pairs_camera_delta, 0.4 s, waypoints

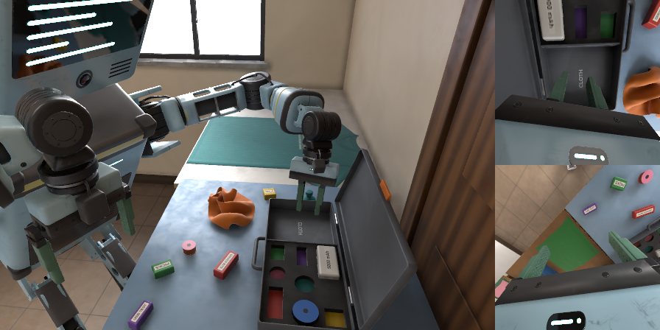R -232 127 503, 0 86 50, 59 -41 70, 110. L 154 107 836, -9 96 27, -93 -18 32, 35. Base. Camera 603, 0 -87 -50

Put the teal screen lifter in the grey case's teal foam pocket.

R: position x=+0 y=+0 z=+0 | L: position x=+26 y=-85 z=+134 rotation rx=+14.5 ry=+2.9 rz=-4.5
